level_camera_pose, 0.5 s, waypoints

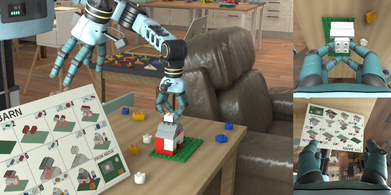R -156 245 979, -35 92 17, -43 0 -90, 112, tips 19 -66 131, 19 66 131, -19 66 131, -19 -66 131. L 91 497 1382, 0 100 0, -90 0 44, 25, tips 19 20 131, 19 -21 131, -19 -6 126, -19 5 126. Base. Camera 626, 0 30 95, 100 -1 0
R461561495465592517457500410112t500500500i500500500m500500500r500500500 L523624595500600500410500544025t500500500i500500500m500500500r500500500 B500500500

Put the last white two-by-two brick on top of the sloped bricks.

L523626595500600500410500544010t500483494i500529487m500511494r500489494
